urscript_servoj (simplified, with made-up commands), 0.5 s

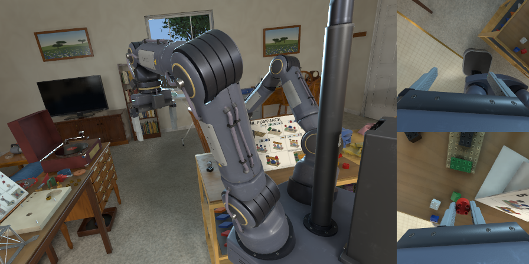R joints -2 36 -15 98 -16 44 3, 478 -287 140, 0 0 -100, -4 -100 0, 30. L joints -1 -3 9 88 -19 98 8, 353 272 463, 0 0 -100, 0 -100 0, 110. Torso joints 577. Base. Camera -222 552 661, 75 -57 -33, -63 -77 -11
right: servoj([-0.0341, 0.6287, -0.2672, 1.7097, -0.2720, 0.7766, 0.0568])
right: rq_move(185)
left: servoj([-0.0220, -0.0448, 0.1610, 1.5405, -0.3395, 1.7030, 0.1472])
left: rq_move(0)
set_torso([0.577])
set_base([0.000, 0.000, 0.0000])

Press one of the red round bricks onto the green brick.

right: servoj([0.0322, 0.8866, -0.2359, 1.3749, -0.2221, 0.8337, 0.0463])
right: rq_move(255)
left: servoj([-0.0222, -0.0467, 0.1611, 1.5419, -0.3390, 1.7039, 0.1473])
